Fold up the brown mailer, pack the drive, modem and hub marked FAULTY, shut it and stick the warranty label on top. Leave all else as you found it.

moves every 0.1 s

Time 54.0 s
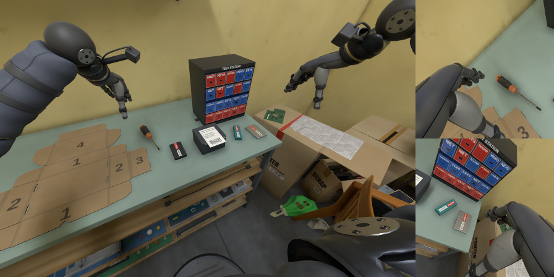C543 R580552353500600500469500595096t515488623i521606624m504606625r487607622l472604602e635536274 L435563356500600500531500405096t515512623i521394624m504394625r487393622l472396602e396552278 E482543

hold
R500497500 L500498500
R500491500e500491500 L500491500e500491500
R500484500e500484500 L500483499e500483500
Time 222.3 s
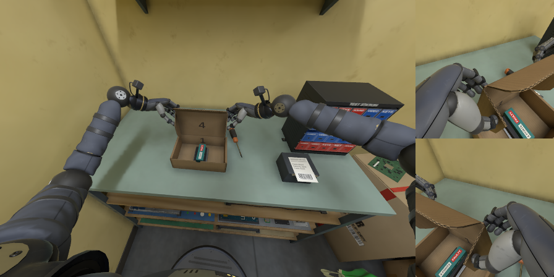C546 R526596366431571487482500598048t513515624i521578625m504579625r488579622l472581609e618556289 L471595372565571474463501407048t513485625i521421625m504422625r487421622l472419609e405599294 E507546

R496510478509501499500 L499509478509499499500
R497513479509501499500t503501500 L499512479509499499500t503500500
R498516481510500499500 L499516481509500499500
R498519483510499499500 L499519483510500499500
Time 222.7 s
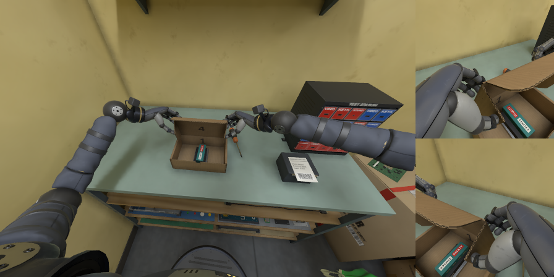C546 R524601358432573499482485597048t515515624i521579625m504579625r488579622l472581609e623557284 L471601363567573485463515408048t516485624i521421625m504422625r487421622l472419609e400605283 E507546

R498519484510499499500i500499500 L499519485510500499500
R498519486510500499500m500499500 L499519486510500499500
R499520488510501499500i500498500 L499519488510500499500
R499520490509501499500 L499519491509500499500
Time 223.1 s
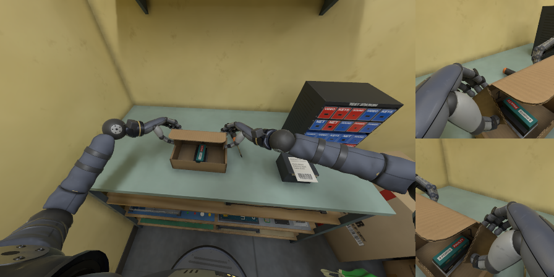C546 R523607352433574508481472594050t515514624i521579625m504580625r488579622l472581609e626572278 L470607358567574496464528411050t516486624i521421625m504421625r487421622l472419609e398611271 E507546

R499519493508500499500t500504500m500499500r500498500l500495500 L499518493508500499500
R500519495508500499500t500508500i500497500m500498500r500499500 L500518495508500499500t500497500
R500517497506500499500 L500516496507500499500r501500500
R499515498504501500500 L501513497505500499500t500496500m499502500
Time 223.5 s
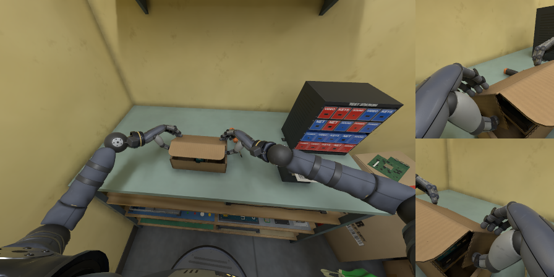C546 R523614349434572519480459589046t513517624i521576625m504580625r488580622l473577609e626583273 L470615355569572507464541416051t515487625i521421625m504421625r487420622l472419609e399615263 E507546

R499510500502501500500 L501508499t501496500
Rt502503500i500501500r500499500 Lt502496500r500501500
Rt502501500m500499500r499500500 Lt503495500
Rt502500500i500502500 Lr499502500
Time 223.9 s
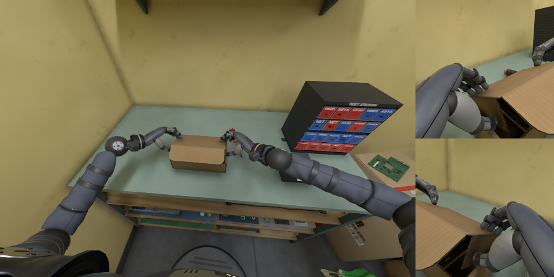C546 R523616349434572521481456588045t513518624i521576625m504580625r488580621l473576609e625587271 L470616354569572509465544417050t514486625i521421625m504421625r488420622l472419609e399616261 E507546

R502502502t502500500
R514489505t502498500i500503500m500501500r500501500l500503501
R525474507499501499500t502493500i500506500m500504500r500504500l500508501 Lt503495499
R519468503497503496500t502491500i500508500m500506500r500506500l500510500e513459503 Lm500503499
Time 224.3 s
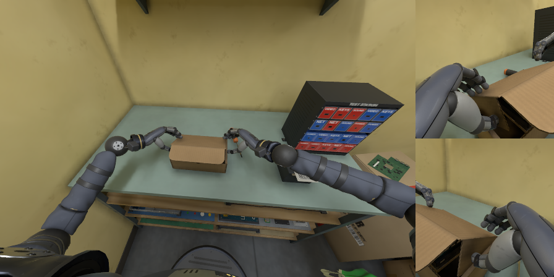C546 R529611350434572521481457588051t514515624i521580625m504581625r487582621l472581610e629580270 L470616354569572509465544418049t515485624i521421625m504421625r488420622l472419609e400616261 E507546

R504473497494505492500r500505500l501506500
R492478494493507489500l500504500 Lt503496500r500503500
R487481492492508487500
R486482491491508486500
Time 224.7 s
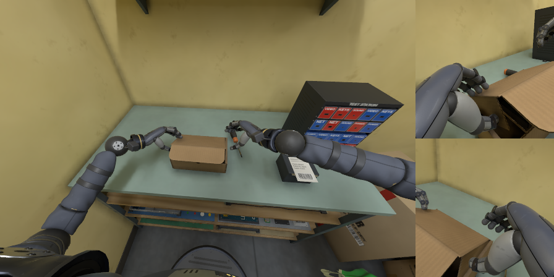C546 R528602348445581520484467593063t515508624i521586625m504586625r487586621l473588610e628568277 L470616354569572509465544418048t515484624i521421625m504421625r488420622l472419609e400616261 E507546

R485482492491508486500l500502499
R485483492491508487500
R484484492492509487500l499503499e472472531 Lt502497500r499503499
R477489493492509486500l499504499 Lt501497500m500504500r499504499
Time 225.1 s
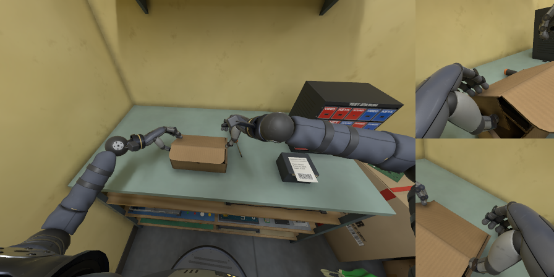C546 R522594343467593513492483598063t515508624i521586625m504586625r487586621l473587610e618558289 L470616354569572509464544418048t516484624i521421625m504421625r488420621l472419609e400616261 E507546

R467496494491508486500
R459503494491508486500l499502499
R456506495491508486500 Lr500503500
R454507495492509486500l500499500e429485527
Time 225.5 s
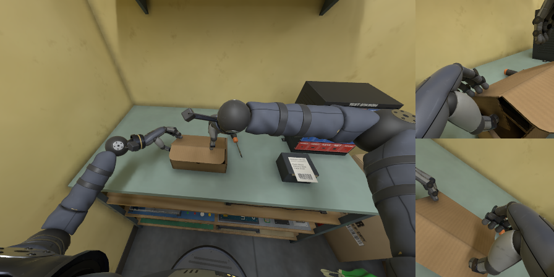C546 R507595340488599503502497600063t515508624i521586625m504586625r487586621l472589609e593550305 L470616354569572509465544418048t516484624i521421625m504421625r487421621l472419609e400616261 E507546

R457509495492508487500e431488519
R473518497495505492500 Lt501497500
R491527499 Lr501503500
R501525500
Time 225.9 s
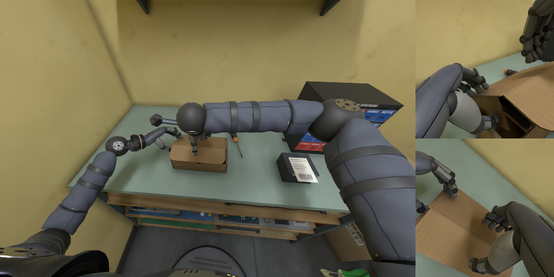C546 R496600339501600496510504599063t515508624i521586625m504586625r487586621l472589609e575550310 L471616354569572509465544418048t516484624i521421625m504421626r487421621l472419609e401616261 E507546

R502516500 Lr501503501
Lt500497500
R500502500 Lr500502500
Lm499503499r500501500
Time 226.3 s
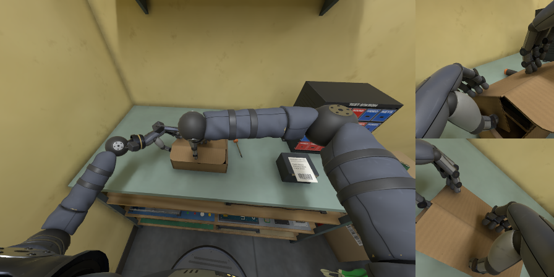C546 R495606338500600496510504599063t515508624i521586625m504586625r487586621l472589609e574553310 L470616354569572509465544417048t515484625i521421625m504422626r488422622l472419609e400616261 E507546

hold
Lt501498500
hold
L497495504499501501500t502507500i500492500m500495499r500492500l500492500
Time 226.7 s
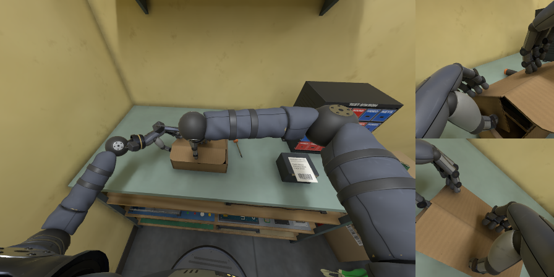C546 R495606338500600496510504599063t515508624i521586625m504586625r487586621l472589609e574553310 L470616354569572509465544417048t515484625i521421625m504422625r488422622l472419609e400616261 E507546

L489481510500502502500t502517500i500484500m500485500r500488500l500486498
L490475515502505504500t502519499m500483500r500483499
L500485515503510508500t500512499m500490500r500490499l500494498
L509496514504513510500t499503500
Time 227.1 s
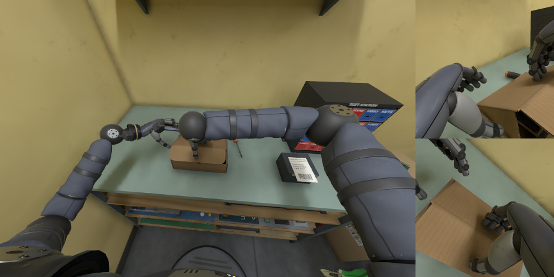C546 R495606339500600496510504599063t515508624i521586625m504586625r487586621l472589609e574553310 L467610358566575506458543420080t516502624i521406626m504407625r488407622l472406607e398611270 E507546

Rm499500500 L512499514505514511500t499498500
L513499513506515511500
L513499512506514511500
L513499512506514511500
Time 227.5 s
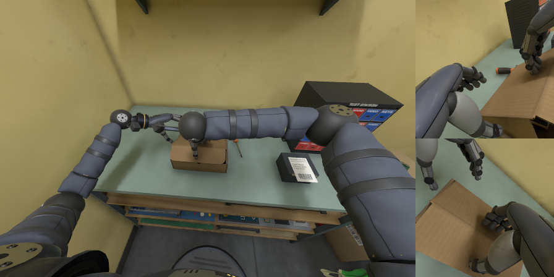C546 R495606338500600496510504599063t515507624i521586625m504586625r487586621l472589609e574553310 L472609364552586498433539437080t515501624i521406625m503406625r488405621l472405607e403607283 E507546

L512499513506514511500
L513499513506514511500
Rt499499500 L513499512505514511500
Rm501500500 L513499511505514511500
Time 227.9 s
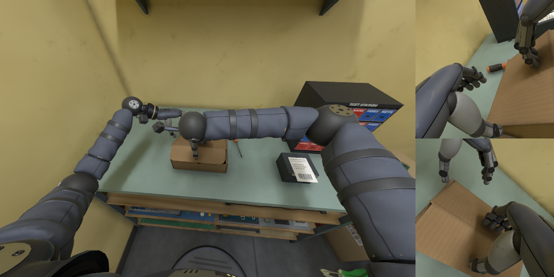C546 R495606338500600496510504599063t515507624i521586625m503586625r487586621l472589609e574553310 L476610369538592497417533454080t515501624i521406625m503406625r488405621l472405607e410601296 E507546

L513499512506514511500
L513499512506514511500
L513499511506514511500
L512500511506514511500
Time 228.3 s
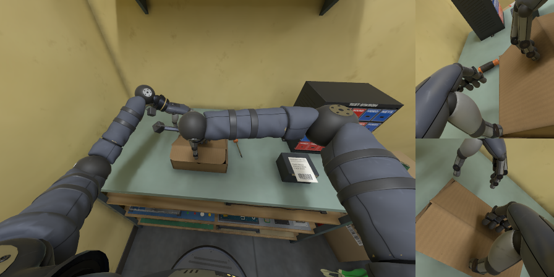C546 R495606338500600496510504599064t515507624i521586625m504586625r487586621l472589609e574553310 L482609375520598498404519478080t515501624i521406625m503406625r488405621l472405607e419593306 E507546

L512500511506514511500
L513500511505514511500
Rt500501500 L514501511505513511500
L519512510504510508500
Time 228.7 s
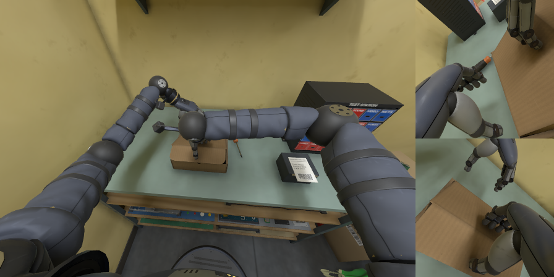C546 R495606338500600496510504599064t515507624i521586625m504586625r487586621l472589609e574553310 L487610380504600503400504500080t515501624i521406625m503406625r488405621l472405607e429585314 E507546

Rm499500500 L526528507
L524540503501501501500
L512542499
L502532494
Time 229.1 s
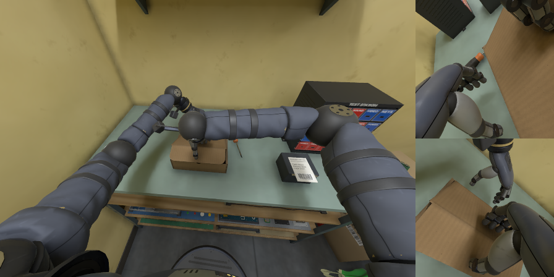C546 R495606338500600496510504599064t515507624i521586625m504587625r487586621l472589609e574553310 L495622382500600505400500504080t515501624i521406625m503406625r488405621l472405607e437589315 E507546

L498515488
L498503488
Rm501500500 L499499493
hold
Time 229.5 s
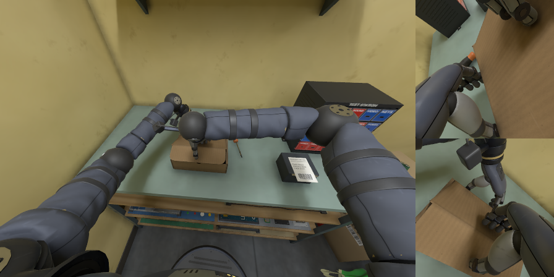C546 R495606338500600496510504599064t515507624i521586625m503587625r487586621l472589609e574553310 L495628378500600506400500504080t515501624i521405625m503406625r488405621l472405607e434593312 E507546

hold
R500504501507500499500
R500507502513500499500
R500509504513500499500 Li500501500
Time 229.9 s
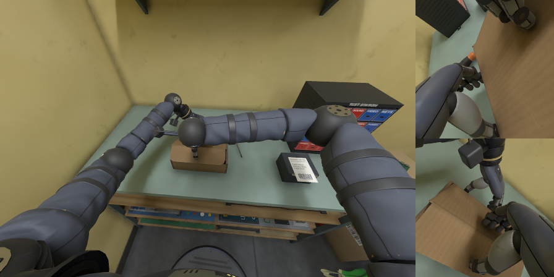C546 R495608339501600505510495599065t515507624i521586625m504587625r487586621l472589609e574553310 L495628378500600505400500504080t515501624i521405625m503406625r488405621l472405607e434593312 E507546

R501510506510500499500t501501500
R501510508508500499500e497502501
R501509509505500499500t501503500e498502501
R501507510t501505500e499502501
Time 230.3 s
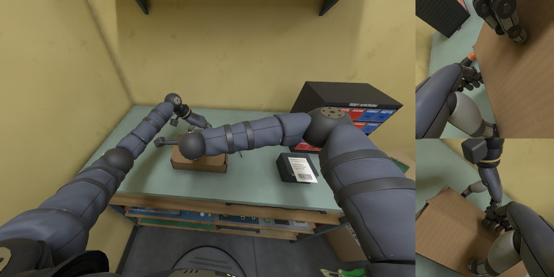C546 R496611342502599516510483598067t515504624i521586625m504587625r487586621l472589609e572554310 L495628378500600506400500504080t515501624i520406625m503406625r488405621l472405607e434593312 E507546

R501507510500500500500e501502500 Li501499500
R501507511t501508500
R502507510499500500500t501506501i500499500r500498500l500497500
R501506506t500509501i500497500m500498500r500494500l500494500
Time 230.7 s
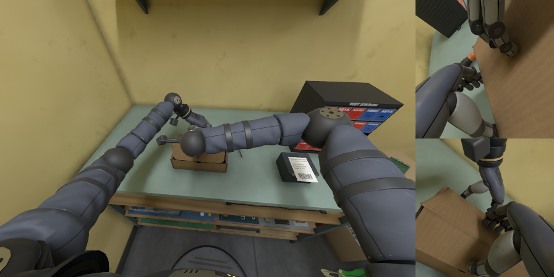C546 R496613346502599517509483598069t515502624i521586625m504587625r487586621l473588609e573555310 L495628378500600506400500504080t515501624i520406625m503406625r488405621l472405607e434593312 E507546

R501506502501500500500t500512501i500496500m500497500 Li502500500
R501508499504500500500m500498500
R500510496506500499500 Lt501500501
R500511495506501499500t500510500m500498500
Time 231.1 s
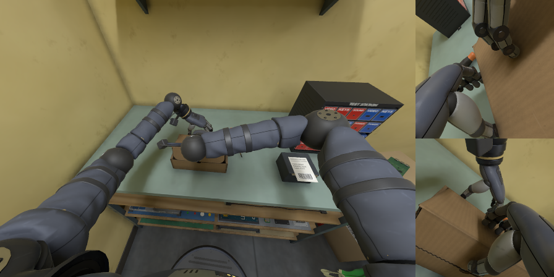C546 R496615346502597523509477597067t515504625i521585625m504587625r487582621l473583609e572556310 L495628378500600506400500504080t515501624i521406625m503406625r488405621l472405607e434593312 E507546

R500511494504501500500m500497500
R500506495498500500500t500508500
R500502496491500501500i500496500m500496500 Lt500501500
R500499497487500501500 Lt500496500i500503500m501502500
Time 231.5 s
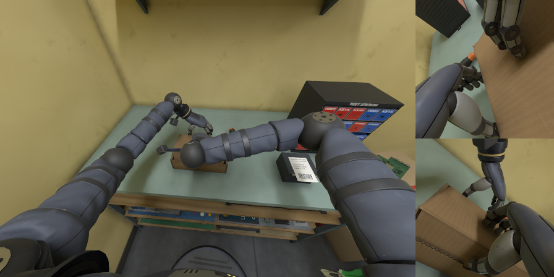C546 R496617344502598522510478597065t515507625i521586625m504588625r487582622l473583609e572557310 L495628378500600505400500504081t515501625i522406625m503406625r488405621l472405607e434593312 E507546

R500500496486500501500m500496500 Lt500491501i499506501
R500502497486500502500t500507500i500495500m500495500l500499500e505500499 Lt500488501i499507501m500503500
R500506497486500502500t500505500 Lt500503499i500497500m500498500
R500509497490500501500t500503500i500496500l500499500 Lm500498500
